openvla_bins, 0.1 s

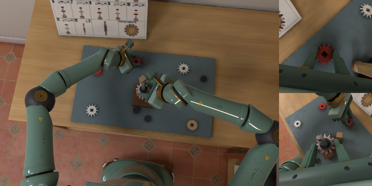R 24 -16 949, -48 -10 87, 48 -86 17, 43. L -16 -145 1141, 54 -6 84, 44 87 -22, 39. Base. Camera 1125, -2 -22 -98

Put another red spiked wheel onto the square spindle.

143 125 129 128 128 125 99 129 129 112 128 127 128 67 128 128 128
